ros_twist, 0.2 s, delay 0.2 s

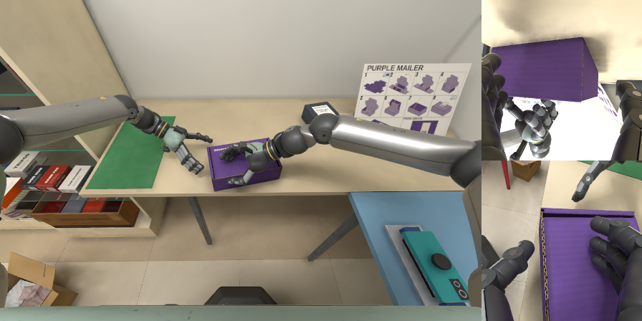R 512 36 93, 5 79 -61, 95 15 28, 61, tips 0 -40 145, 23 38 146, 0 39 146, -23 41 146. L 608 139 62, -15 -80 -59, 98 -19 1, 126, tips 0 73 145, 23 -71 147, 0 -71 147, -23 -71 147. Base. Head 0 50. Camera 132 0 593, 64 0 -77, 0 -100 0

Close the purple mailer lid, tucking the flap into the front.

right_twist: {linear: {x: 0.001, y: -0.001, z: 0.030}, angular: {x: 0.00, y: 0.00, z: 0.00}}
right_gripper: {position: 0.062}
right_thumb: {thumb_x: 0.000, thumb_y: 0.000, thumb_z: 0.000}
right_index: {index_x: 0.000, index_y: 0.000, index_z: 0.000}
right_middle: {middle_x: 0.000, middle_y: 0.000, middle_z: 0.000}
right_ring: {ring_x: 0.000, ring_y: -0.007, ring_z: 0.000}
left_twist: {linear: {x: 0.002, y: 0.003, z: 0.035}, angular: {x: 0.00, y: 0.00, z: 0.00}}
left_gripper: {position: 0.125}
left_thumb: {thumb_x: 0.000, thumb_y: 0.000, thumb_z: 0.000}
left_index: {index_x: 0.000, index_y: 0.000, index_z: 0.000}
left_middle: {middle_x: 0.000, middle_y: 0.000, middle_z: 0.000}
left_ring: {ring_x: 0.000, ring_y: 0.000, ring_z: 0.000}
cmd_vel: {linear: {x: 0.000, y: 0.000}, angular: {z: 0.00}}
head: {pan: 0.00, tilt: 0.00}
